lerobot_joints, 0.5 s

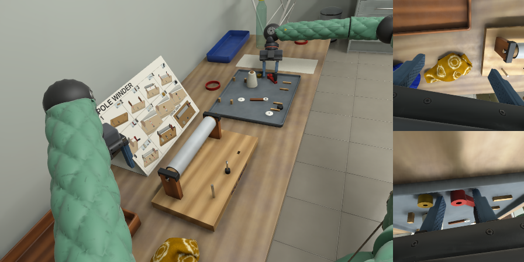R joints 87 54 -91 76 -56 91 82, 842 -403 23, -28 50 -82, -88 -48 0, 47. L joints 142 74 -125 101 106 -102 25, 661 583 279, 0 0 -100, 0 -100 0, 110. Torso joints 517. Base. Camera 182 702 732, 59 -50 -63, -72 -68 -13
{"right_j1.pos": 87.3, "right_j2.pos": 54.4, "right_j3.pos": -90.8, "right_j4.pos": 76.3, "right_j5.pos": -56.2, "right_j6.pos": 90.8, "right_j7.pos": 82.4, "right_grip.pos": 43, "left_j1.pos": 142.4, "left_j2.pos": 74.0, "left_j3.pos": -125.4, "left_j4.pos": 101.5, "left_j5.pos": 105.8, "left_j6.pos": -102.3, "left_j7.pos": 25.0, "left_grip.pos": 100, "t1.pos": 516.9, "forward.pos": 0.0, "left.pos": 0.0, "turn_left.pos": 0.0}

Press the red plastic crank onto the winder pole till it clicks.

{"right_j1.pos": 87.3, "right_j2.pos": 54.3, "right_j3.pos": -90.8, "right_j4.pos": 76.2, "right_j5.pos": -56.2, "right_j6.pos": 90.7, "right_j7.pos": 82.2, "right_grip.pos": 7, "left_j1.pos": 142.4, "left_j2.pos": 74.0, "left_j3.pos": -125.4, "left_j4.pos": 101.5, "left_j5.pos": 105.8, "left_j6.pos": -102.3, "left_j7.pos": 25.0, "left_grip.pos": 100, "t1.pos": 516.8, "forward.pos": 0.0, "left.pos": 0.0, "turn_left.pos": 0.0}
